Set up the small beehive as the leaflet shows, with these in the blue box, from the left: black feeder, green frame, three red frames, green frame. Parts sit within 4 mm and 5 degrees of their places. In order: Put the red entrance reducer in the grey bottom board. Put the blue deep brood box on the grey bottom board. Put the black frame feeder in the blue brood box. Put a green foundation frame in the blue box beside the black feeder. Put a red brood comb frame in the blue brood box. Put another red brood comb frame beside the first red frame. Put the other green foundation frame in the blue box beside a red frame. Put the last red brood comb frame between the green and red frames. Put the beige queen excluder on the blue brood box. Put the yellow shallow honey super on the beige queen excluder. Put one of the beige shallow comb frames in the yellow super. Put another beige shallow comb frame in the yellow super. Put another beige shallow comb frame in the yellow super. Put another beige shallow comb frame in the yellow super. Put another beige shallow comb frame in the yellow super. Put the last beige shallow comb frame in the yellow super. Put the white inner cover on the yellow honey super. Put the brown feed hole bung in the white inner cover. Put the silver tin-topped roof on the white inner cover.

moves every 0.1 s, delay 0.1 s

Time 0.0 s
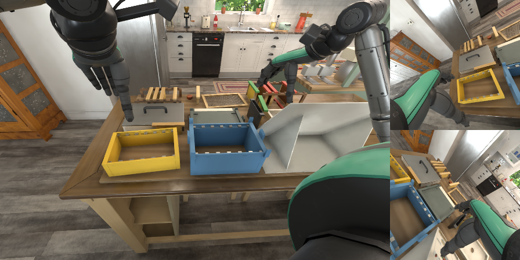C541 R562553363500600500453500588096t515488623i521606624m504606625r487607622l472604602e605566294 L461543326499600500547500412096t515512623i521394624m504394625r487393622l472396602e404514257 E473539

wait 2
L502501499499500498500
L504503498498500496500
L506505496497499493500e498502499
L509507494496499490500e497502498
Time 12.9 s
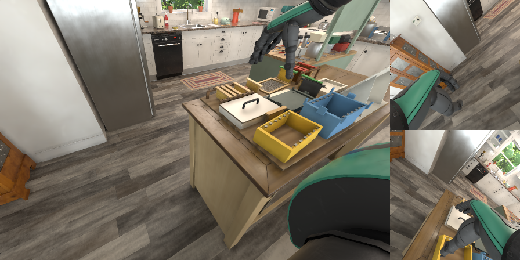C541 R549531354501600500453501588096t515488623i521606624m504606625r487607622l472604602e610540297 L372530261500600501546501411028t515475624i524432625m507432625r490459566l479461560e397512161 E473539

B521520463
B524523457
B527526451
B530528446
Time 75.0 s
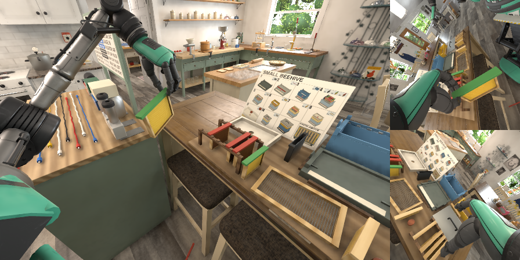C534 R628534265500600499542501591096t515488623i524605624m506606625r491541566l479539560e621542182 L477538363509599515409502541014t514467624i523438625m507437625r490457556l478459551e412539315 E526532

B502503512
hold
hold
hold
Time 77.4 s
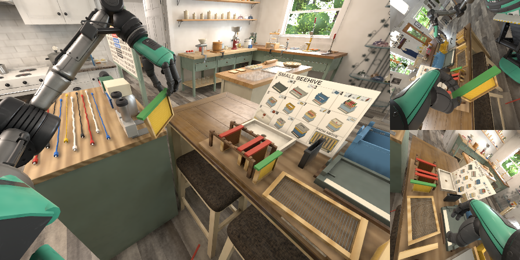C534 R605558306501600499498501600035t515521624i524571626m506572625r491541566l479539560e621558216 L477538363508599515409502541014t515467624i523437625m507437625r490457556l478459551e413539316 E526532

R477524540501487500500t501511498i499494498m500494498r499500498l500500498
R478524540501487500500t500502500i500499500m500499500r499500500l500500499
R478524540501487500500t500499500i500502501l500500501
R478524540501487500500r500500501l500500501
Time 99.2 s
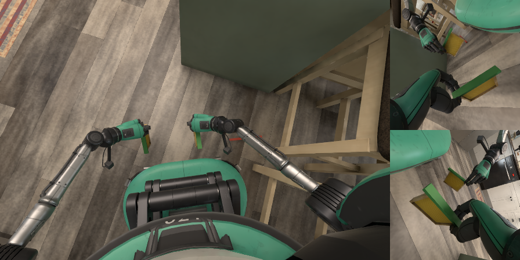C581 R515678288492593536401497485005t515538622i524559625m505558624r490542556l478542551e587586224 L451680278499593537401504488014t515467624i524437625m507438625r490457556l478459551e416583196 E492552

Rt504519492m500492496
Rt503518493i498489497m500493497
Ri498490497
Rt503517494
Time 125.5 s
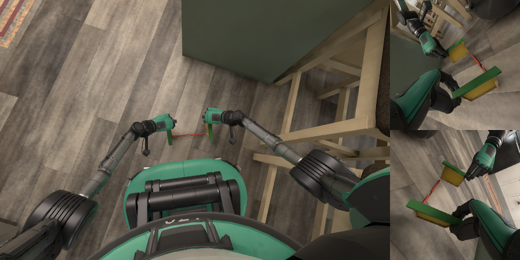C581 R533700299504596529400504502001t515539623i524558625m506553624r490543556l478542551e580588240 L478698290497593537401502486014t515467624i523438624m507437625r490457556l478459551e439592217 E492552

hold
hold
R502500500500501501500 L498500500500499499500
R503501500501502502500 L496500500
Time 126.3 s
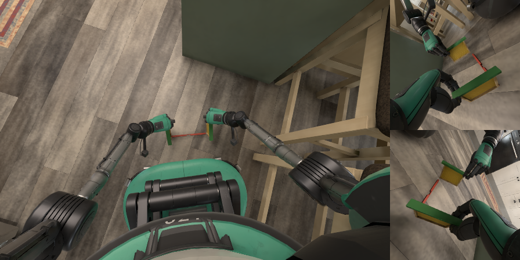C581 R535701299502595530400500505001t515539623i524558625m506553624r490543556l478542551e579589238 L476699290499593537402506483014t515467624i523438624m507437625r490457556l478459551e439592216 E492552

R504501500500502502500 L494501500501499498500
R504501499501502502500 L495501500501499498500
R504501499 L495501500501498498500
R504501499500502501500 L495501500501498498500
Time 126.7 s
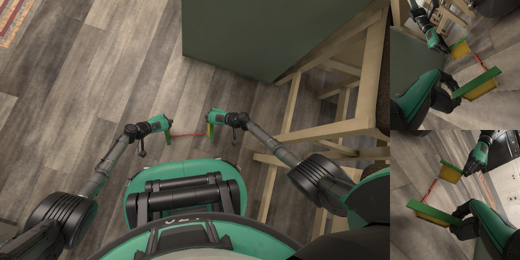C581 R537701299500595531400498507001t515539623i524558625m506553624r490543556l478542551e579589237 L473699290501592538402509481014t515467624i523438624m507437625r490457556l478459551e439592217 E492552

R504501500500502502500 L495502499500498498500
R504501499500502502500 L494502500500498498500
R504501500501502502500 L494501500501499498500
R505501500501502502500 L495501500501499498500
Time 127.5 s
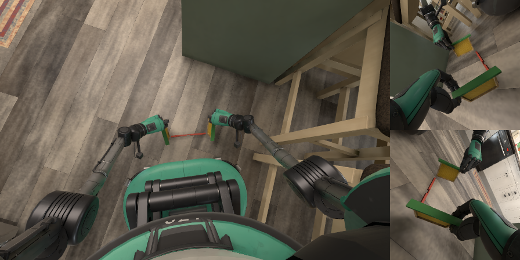C581 R540703298496595532401491513001t515539623i524558625m506553624r490543556l478542551e576590236 L469701290505591540404515477014t515467624i523438624m507437625r490457556l478459551e440592218 E492552

R502503500500501501500 L498503500
R501504501 L498504500t503477491m499511495
R500505499 L499505500
R500505499 L501505500
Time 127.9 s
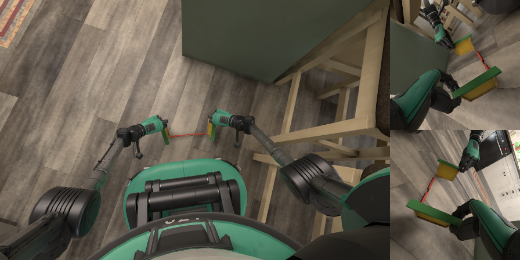C581 R541705298495595532401490514001t515539623i524558625m506553624r490543556l478542551e574590238 L468703289506591540404516476014t515467624i523438624m507437625r490457556l478459551e441592221 E492552

R499506500 L502505500
R499505501 L501505500
R499503500 L500503500
hold
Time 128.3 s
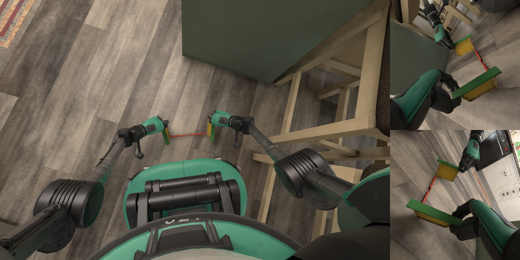C581 R540707298495595532401490514001t515539623i524558625m506553624r490543556l478542551e571591241 L469705290506591541404516476014t515467624i523438624m507437625r490457556l478459551e442592225 E492552

hold
hold
R500500499 L502500500
R498500499
R497499499 L503499500
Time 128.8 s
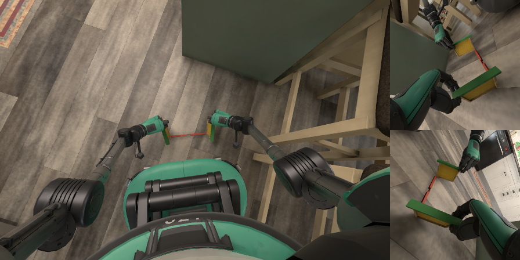C581 R540707298495595532401490514001t515539623i524558625m506553624r490543556l478542551e570591241 L469705290506591540404516476014t515467624i523438624m507437625r490457556l478459551e443592226 E492552

R497499500 L503499500
R497500500 L503500500
R496500500 L503500500
R497499500 L503499500
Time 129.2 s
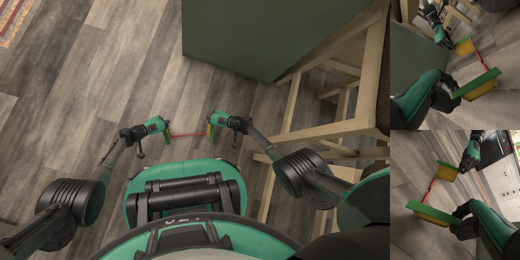C581 R538707298495595532401490514001t515539623i524558625m506553624r490543556l478542551e570591241 L470705290506591540404516476014t514467624i523438624m507437625r490457556l478459551e443592226 E492552

R497499500t504512496m500501501 L503499500
hold
R499500500 L501500500
Rt504514495i498486494m500500501
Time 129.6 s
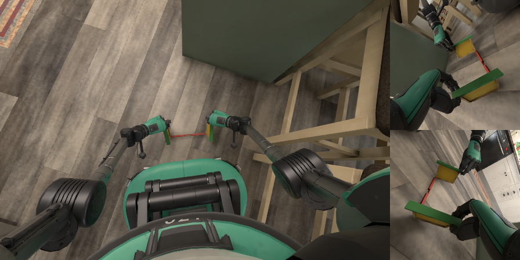C581 R537707298495595532401490514002t515539624i524558625m506553624r490543556l478542551e570591241 L471705290505591540404516477014t514467623i523438624m507437625r490457556l478459551e444592225 E492552

R499499500 L501499500500499499500
hold
Ri497487495m500498499
hold
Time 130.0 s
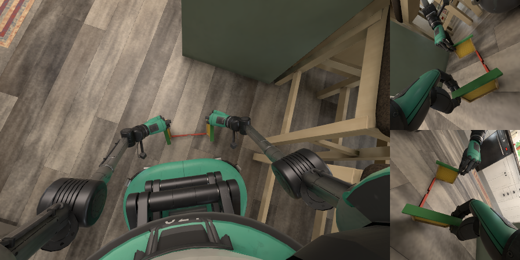C581 R537707298495595532401490514001t515539624i525557625m506554625r490543556l478542551e570591241 L472705290506591541404517476014t514467623i523438624m507437625r490457556l478459551e444592225 E492552

hold
R500498500 L499498500
R500496500 L499496500
R500495500 L500496500
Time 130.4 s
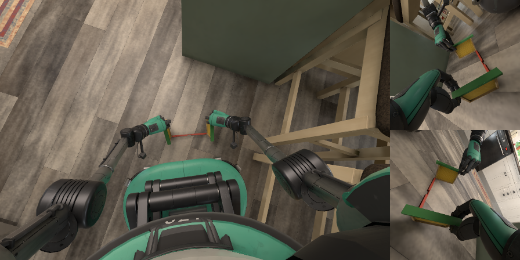C581 R537706298495595532401490514001t515539624i525557625m506553625r490543556l478542551e571591240 L471704290506591540404517476014t514467623i523438624m507437625r490457556l478459551e443592224 E492552

R500495500 L501495500
R499496499 L500496500
R500496500 L500496500
hold
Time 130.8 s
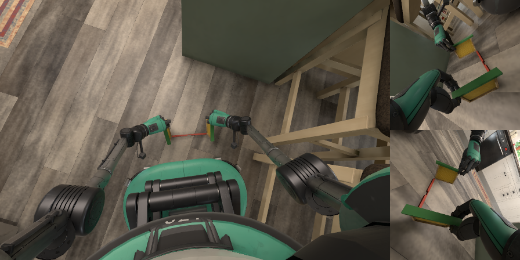C581 R537704298495595532401490514001t515539624i525557625m506553625r490543556l478542551e573591238 L472702290506591540405517476014t514467623i523438624m507437625r490457556l478459551e442592221 E492552

R500499500
hold
hold
Rt505514495i496487495m500498499
hold
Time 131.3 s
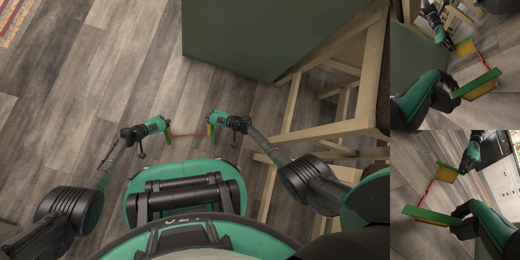C581 R537704298495595532401490514001t515539624i525557625m506553625r490543556l478542551e573591237 L472702290506591540405517476014t514467623i523438624m507437625r490457556l478459551e442592221 E492552

hold
R500493500 L499493500
R500485500 L499485500
R498482500 L497481500
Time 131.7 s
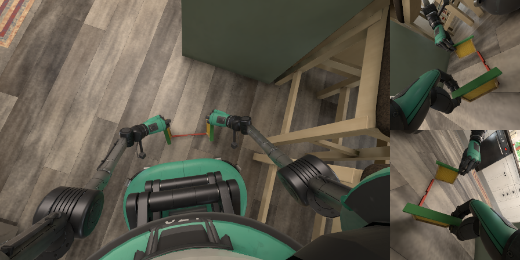C581 R537702298495595532401490514001t515539624i525557625m506553625r490543556l478542551e577590234 L471700290506591540404517476014t514467624i523438624m507437625r490457556l478459551e440592216 E492552

R495482501e520494493 L495481502500501501500
R487481503500497500500 L487480505499502503500
R480481506500494499500 L479479509497504504500
R473480509500492498500 L472478511496505505500e466492503
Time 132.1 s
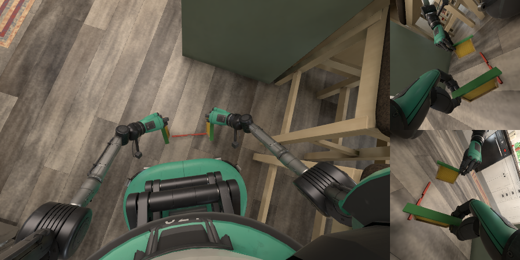C581 R533694299495595532401491511001t515539624i525557625m506553625r490543556l478542551e584587234 L467692291504592539403513478014t514467624i523438624m507437625r490457556l478459551e432591211 E492552

R469479509500492497500 L469476512496505506500e466491505
R468477510500491497500 L468475511495505506500
R468477510500491498500 L469474510495505506500
R468477509500492498500 L469473507496504504500
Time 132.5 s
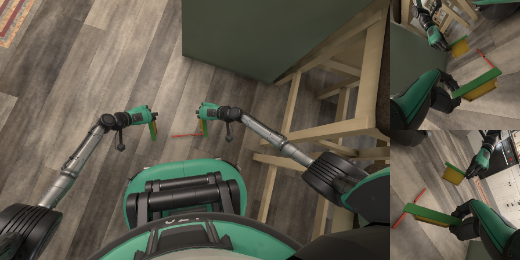C581 R521685303496595531400496498001t515539624i525557625m506553625r490543556l478542551e586586242 L454682296498595532401503484014t514467624i523438624m507437625r490457556l478459551e418587213 E492552

R467476507499492498500 L470471502495503502500
R469473504498494498500 L472470497495501501500
R471471501497496499500 L473469494495500500500
R474470497496498500500 L474469493495500499500
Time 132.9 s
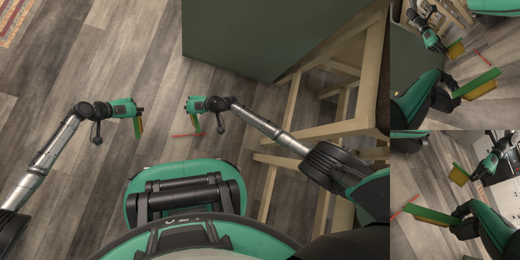C581 R507675305496595529401500488001t515539624i525557625m506553625r490543556l478542551e584586246 L441669295496596526401499488014t514467624i523438624m507437625r490457556l478459551e407581210 E492552

R475468495495500500500 L473468494496500499500
R476468493495500499500 L474470493496500499500
R476468493495500500500t505514495i496486494m500498499 L476472493495500499500
R476469493495500500500 L482478495
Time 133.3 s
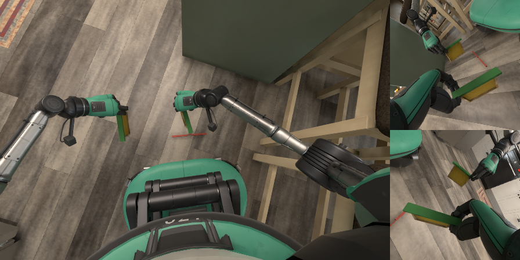C581 R496661302497597523401500487001t515539624i525557625m506553624r490543556l478542551e582586247 L430656292497598520401500487014t514467624i523438624m507437625r490457556l478459551e398573207 E492552

R478471494496500499500 L489486497498500500500
R484479494497500499500 L494494498
R490486496498500500500
R495493499 L500499500
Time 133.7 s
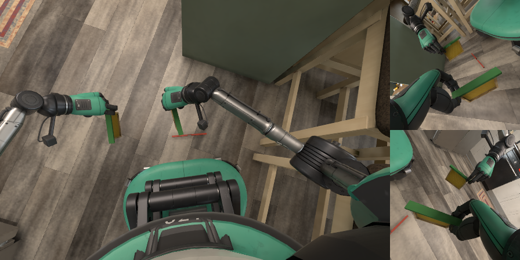C581 R489651300498598518401500487001t516539624i524557625m506552624r490543556l478542551e579587248 L425651290497598517401499487014t514467624i523438624m507437625r490457556l478459551e396571206 E492552

hold
hold
hold
hold
R500497500 L500497501
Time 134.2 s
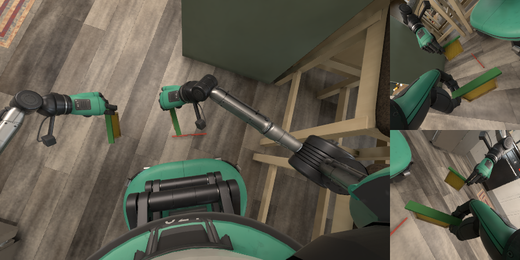C581 R488650300498598517401500487001t516539624i524557625m506552624r490543556l478542551e579587248 L425651290497598517401499487014t514467624i523438624m507437625r490457556l478459551e396571206 E492552

R500492501e501492502 L500493501e502495501
R500488501e500484502 L500488501e503490500
R500485501e499479500 L500484501e505486500
R501483500500500500500e498477499 L500483500e506483500
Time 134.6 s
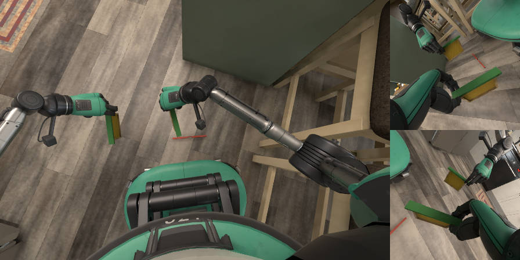C579 R487651303498598518401500487001t516539624i524557625m506552624r490543556l478542551e579587252 L425652293497598517401499487014t514467624i523438624m507437625r490457556l478459551e396573208 E492552

R500480500e498473498 L500480500501500500500e506480500
R500476500501500500500e497471498 L500476500e506477499
R500474500e498470498 L500474500e505476499
R500474500e498470498 L500474500e505476500
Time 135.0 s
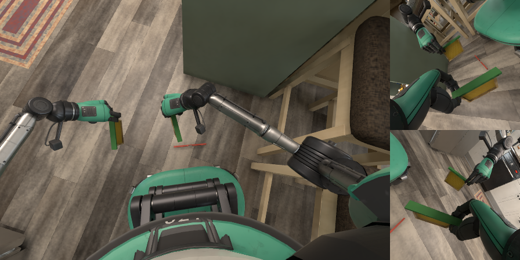C575 R486654309498598519401500486001t516539624i524557625m506552624r490543556l478542551e577588258 L424655300497598518401500487014t514467624i523438624m507437625r490457556l478459551e398577214 E492552

R500477500e497471498 L500476499e505477500
R501479500e496472497 L500479499e506478501
R501479500e496472497 L500480500e507478501
R500479500e495472497 L500479500e507478501
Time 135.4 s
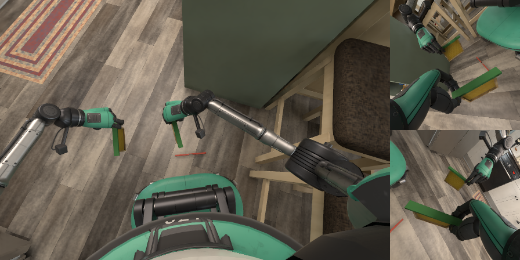C571 R485657315497598519401500486001t516539624i524557625m506552624r490543556l478542551e574589263 L422659305497598518401500486014t514467624i523438624m507437625r490457556l478459551e400580219 E492552

R500479500e495472497 L501479500e506477501
R500480500e495473497 L501480500e506477502
R501480500e495473497 L500479500e506478501
R501480500e495474497 L500480499e506478501
